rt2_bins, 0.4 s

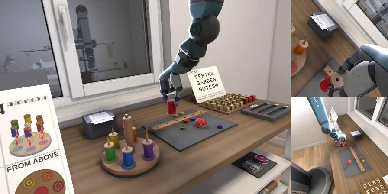R 552 115 156, 0 0 -100, 98 20 0, 14, tips 15 26 124, 15 65 126, 7 45 63. Base. Camera 97 427 323, 87 -42 -26, -45 -89 -9

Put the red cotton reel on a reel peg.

0 130 188 141 129 127 157 254 128 128 128 128 128 128 128 128 128 128 128 128
